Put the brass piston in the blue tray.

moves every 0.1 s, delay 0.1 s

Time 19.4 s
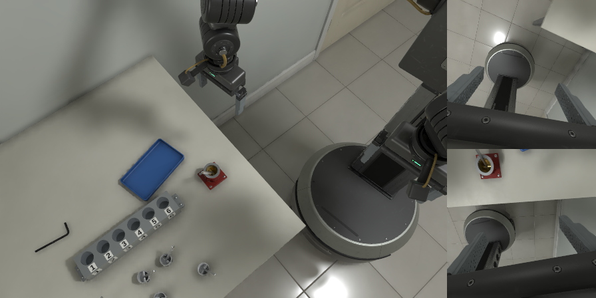C565 R497682372500600500426500567110e508574420 L580657310500600500426500567110e628549286

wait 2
R498500502498500501500
R494500504496501502500
R490501507492501504500
R487502508490501505500
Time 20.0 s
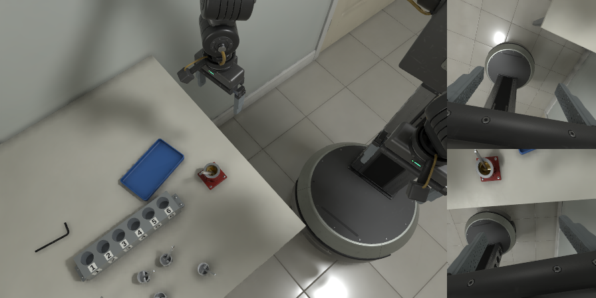C565 R496682373499600497426501568110e508575423 L580657310500600500426500567110e628549286

R486504508487501507500
R486506507485502508500
R488508504483502509500e511537552
R491510499483502509500
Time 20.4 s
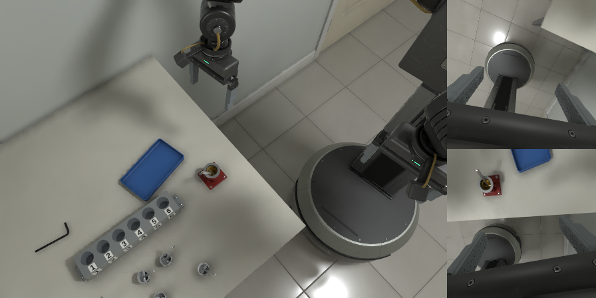C565 R491684376489597479427507568110e510584440 L580657310500600500426500567110e628549286

R494512493483501509500
R497514487483501509500
R500513481484502509500
R504511475485502508500e512559519
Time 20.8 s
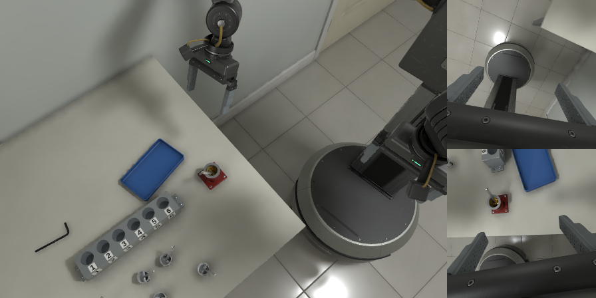C565 R488689373478588457427514567110e515603458 L580657310500600500426500567110e628549286

R506508472486501507500
R507506471488500506500
R506504474491500505500
R506503479493500503500
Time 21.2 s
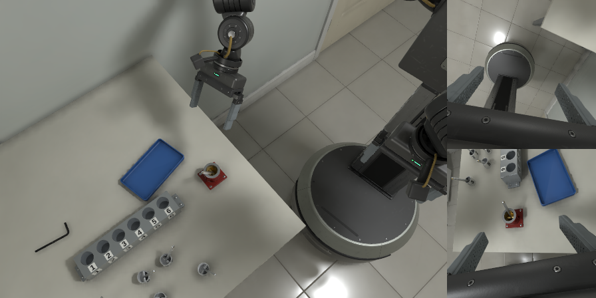C565 R491692362470577443426519565110e519625463 L580657310500600500426500567110e628549286

R504501486495500502500
R502500493
hold
hold
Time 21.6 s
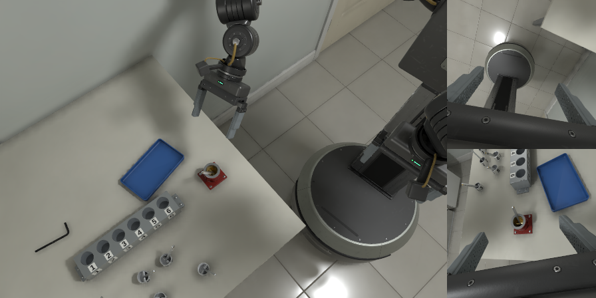C565 R492693357468572439426521564110e520635462 L580657310500600500426500567110e628549286

hold
R499502495502502501460
R499506489504504502460
R499511479505506503460
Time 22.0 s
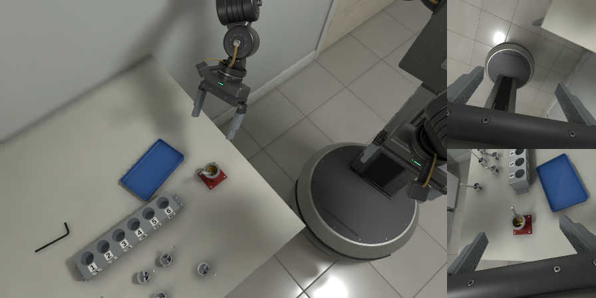C565 R492693356466573440427520565109e520637461 L580657310500600500426500567110e628549286

R498516471505506504460
R498520466506506504463
R498523467506506504500
R498524473507506504500
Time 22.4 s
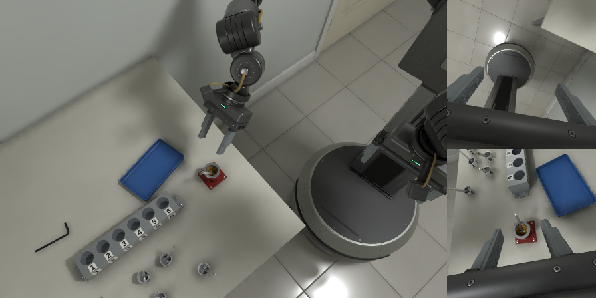C565 R491701344457575450432510573050e517658441 L580657310500600500426500567110e628549286

R499523482506506504500
R499518491505505504500
R500513497504504503500
R500506500503503502500
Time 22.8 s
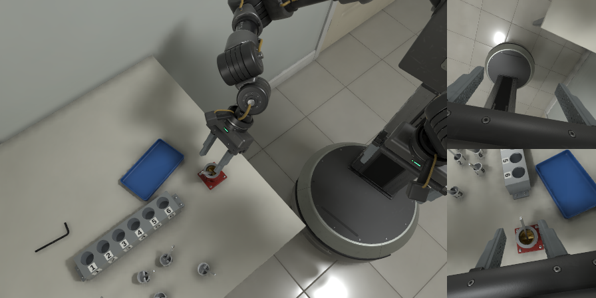C565 R490708339451576457436502577050e517665431 L580657310500600500426500567110e628549286

R500502500
hold
hold
hold
R497505498500500500472
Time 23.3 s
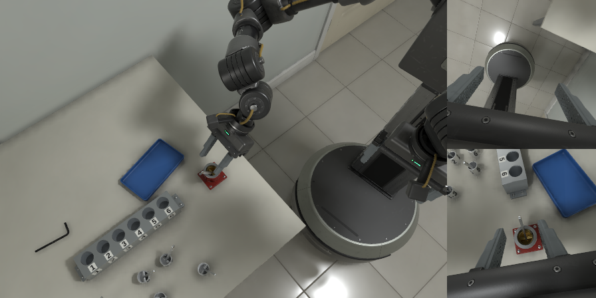C565 R490709339449576460438500578050e517666428 L580657310500600500426500567110e628549286

R494510495
R491515492
R489516491500501500500
R489515492
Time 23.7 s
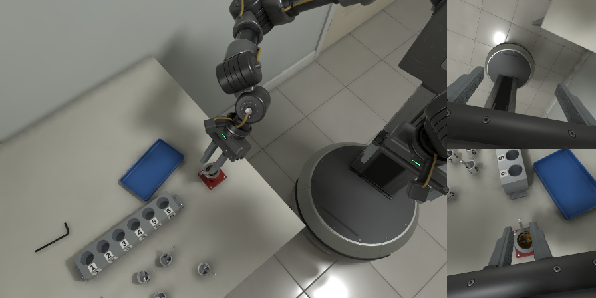C565 R488712337450577460438500578022e518668428 L580657310500600500426500567110e628549286

R492513493
R494509495
R496506497
hold
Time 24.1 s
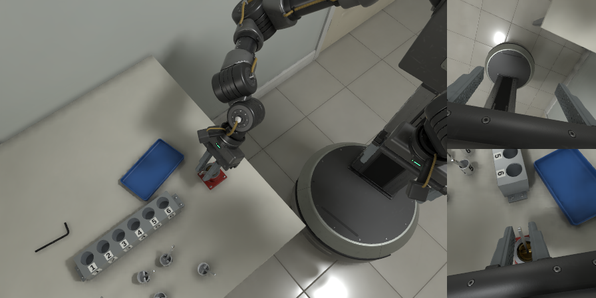C565 R484718334449577461439500579022e520671427 L580657310500600500426500567110e628549286

hold
R500500500
R500500500500500500478
hold
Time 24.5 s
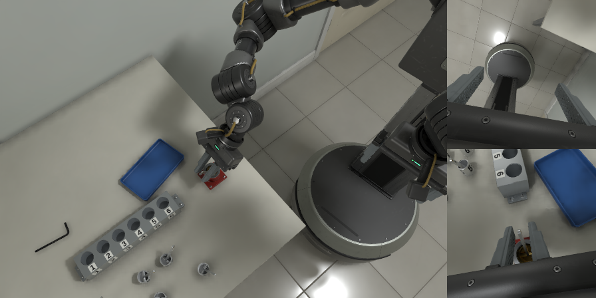C565 R484718334449577460439500579022e520671427 L580657310500600500426500567110e628549286

hold
hold
hold
hold
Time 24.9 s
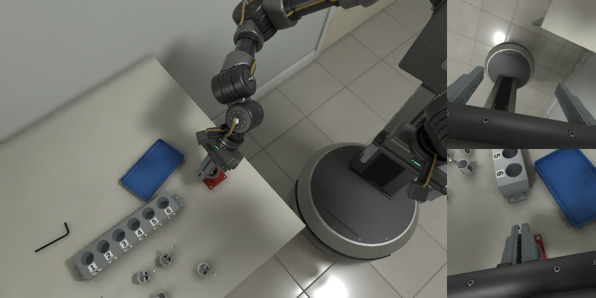C565 R484718334449577460439500579003e520671427 L580657310500600500426500567110e628549286

R500494500
R500488500
R500481500
R500477500500500500500
R500475500
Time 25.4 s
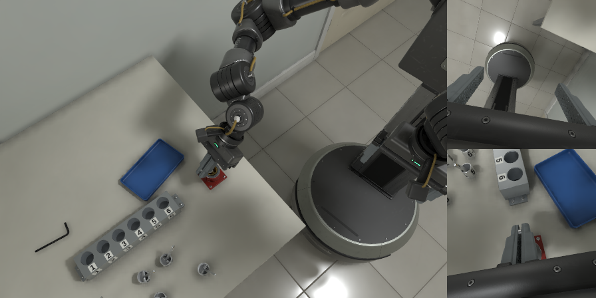C565 R484715334449576460439500579003e519670426 L580657310500600500426500567110e628549286

R500478501
R500486500
hold
hold
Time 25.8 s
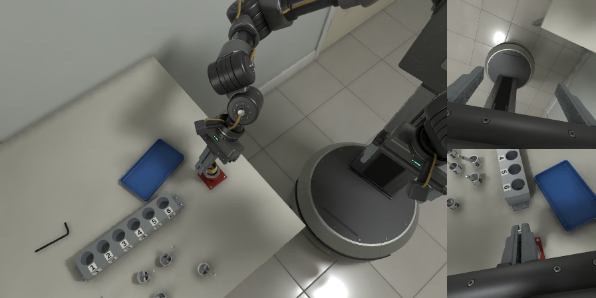C565 R484706334449576460438500579003e516667423 L580657310500600500426500567110e628549286

hold
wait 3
R501499499
hold
hold
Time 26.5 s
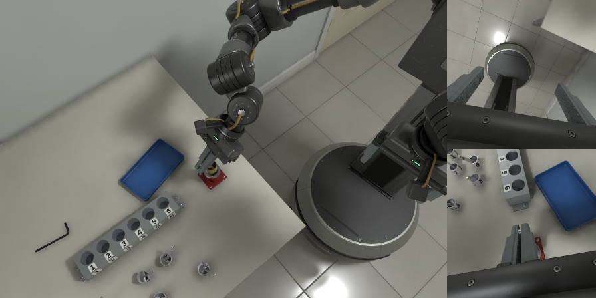C565 R484706334449576460439500579003e516667422 L580657310500600500426500567110e628549286

hold
R492500502
R482500505
R467500509
R457499511
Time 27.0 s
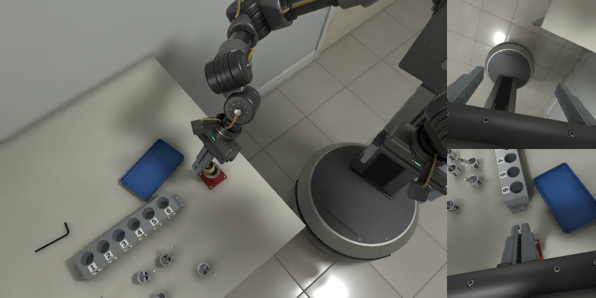C565 R481706334449577461439500579003e516666423 L580657310500600500426500567110e628549286

R449500513
R447501513
R449504513
R455508512
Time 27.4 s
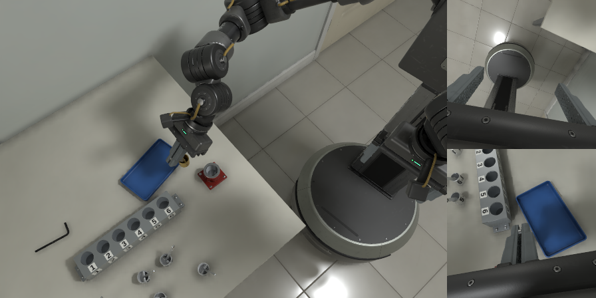C565 R460707339450577460438500579003e514662427 L580657310500600500426500567110e628549286

R465516509
R475522507
R486524504
R493521502e502504498
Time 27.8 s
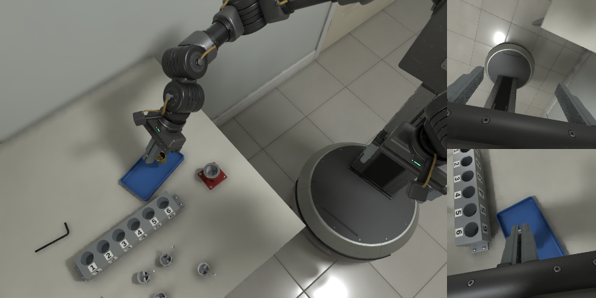C565 R448713342450577460438500579003e514662425 L580657310500600500426500567110e628549286

R499517500
R500511500
R502506500
R501502500
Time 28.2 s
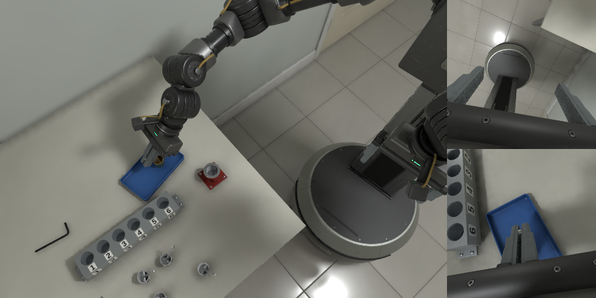C565 R446719343449577460438500579003e514664425 L580657310500600500426500567110e628549286

hold
hold
R500500500500500500517
hold
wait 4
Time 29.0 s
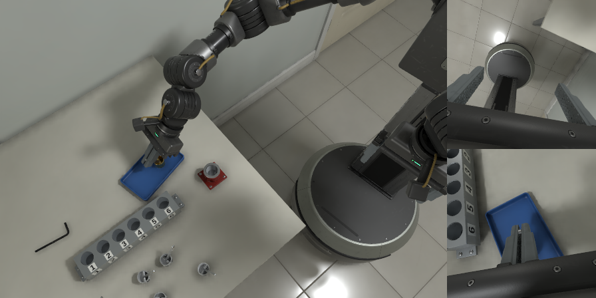C565 R446720343449576460439500579007e515664425 L580657310500600500426500567110e628549286

hold
hold
R502497501500500500540
R505491503500500500540
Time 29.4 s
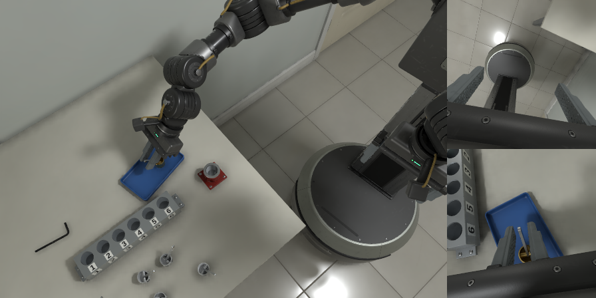C565 R446720343449577460439500579034e515664425 L580657310500600500426500567110e628549286

R508481506500500500540
R512472508500500500540
R514467511500500500540
R515467511500500500537
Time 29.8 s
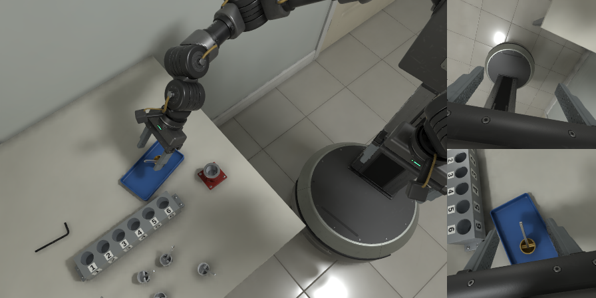C565 R450711346449576460439500579087e514660430 L580657310500600500426500567110e628549286

R512471510
R509479507
R505487504
hold
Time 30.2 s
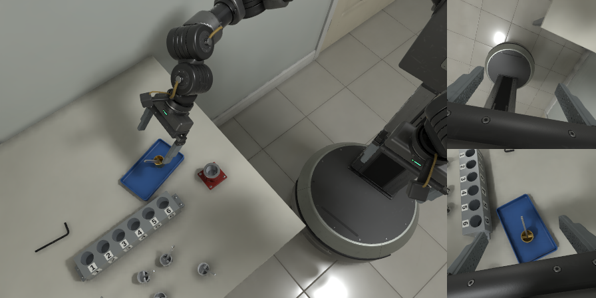C565 R454702349449576460439500579110e513657434 L580657310500600500426500567110e628549286

hold
hold
R501500500
hold
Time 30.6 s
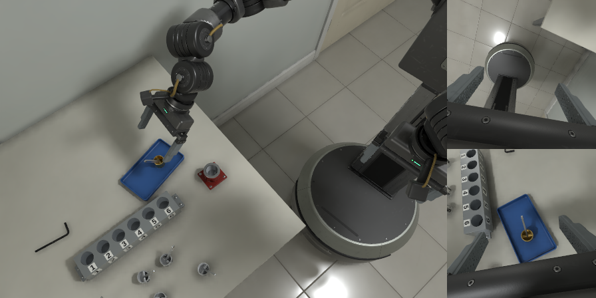C565 R454701349449576460439500579110e513656434 L580657310500600500426500567110e628549286

hold
hold
hold
hold
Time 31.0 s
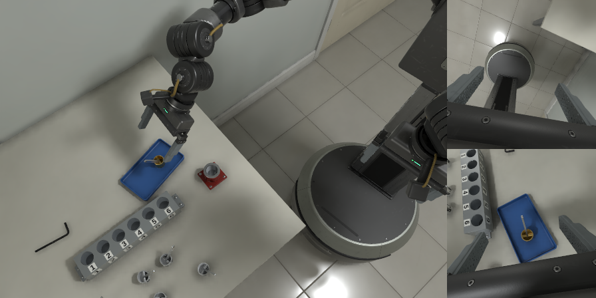C565 R454701349449576460439500579110e513656435 L580657310500600500426500567110e628549286

done
